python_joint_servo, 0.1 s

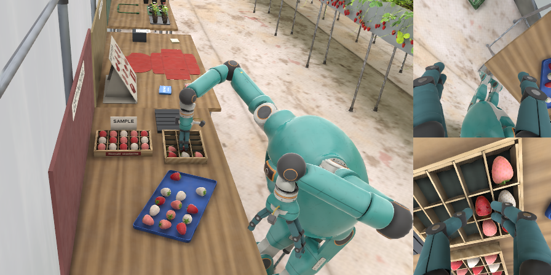R joints 74 109 -49 123 104 -81 -29, 389 -387 53, -1 0 -100, 40 92 0, 32, tips 0 -26 146, 12 23 147, -12 24 147. L joints 140 111 -87 111 -66 110 -21, 376 412 225, 0 0 -100, 59 -81 0, 126, tips 0 75 145, 12 -74 147, -12 -74 147. Torso joints 394. Camera 905 1157 1027, -32 -81 -50, -94 32 8
right.servo_j([1.288, 1.911, -0.849, 2.143, 1.821, -1.409, -0.513])
right.gripper.move(0.032)
right.move_thumb(0.000, -0.026, 0.146)
right.move_index(0.012, 0.023, 0.147)
right.move_middle(-0.012, 0.024, 0.147)
left.servo_j([2.443, 1.936, -1.515, 1.935, -1.144, 1.913, -0.366])
left.gripper.move(0.126)
left.move_thumb(0.000, 0.075, 0.145)
left.move_index(0.012, -0.074, 0.147)
left.move_middle(-0.012, -0.074, 0.147)
torso.move(0.394)

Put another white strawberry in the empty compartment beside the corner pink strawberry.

right.servo_j([1.329, 1.879, -0.805, 2.149, 1.842, -1.482, -0.437])
right.gripper.move(0.046)
right.move_thumb(0.000, -0.032, 0.146)
right.move_index(0.012, 0.031, 0.147)
right.move_middle(-0.012, 0.031, 0.147)
left.servo_j([2.442, 1.935, -1.515, 1.934, -1.144, 1.913, -0.366])
